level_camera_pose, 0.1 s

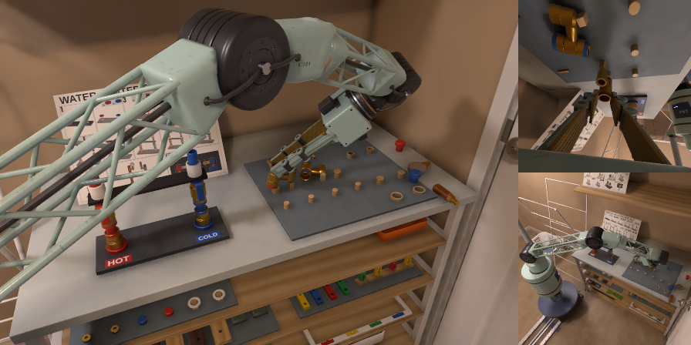R 35 523 824, -75 66 3, -4 1 -100, 30. Base. Camera 623, -2 55 83, 100 4 0
R509631456425566503496501400030 B500500500

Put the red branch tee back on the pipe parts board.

R508635456426567503496500400020
